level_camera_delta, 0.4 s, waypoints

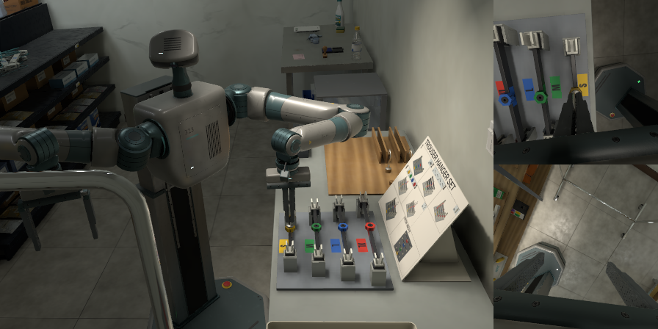R -509 691 978, 0 100 0, -97 0 -26, 128. L 68 849 1241, 0 100 0, -100 0 2, 3. Base. Camera 974, -4 47 88, 100 8 0

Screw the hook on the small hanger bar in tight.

R501500500500500499500 L500501500500615500497 B500500500
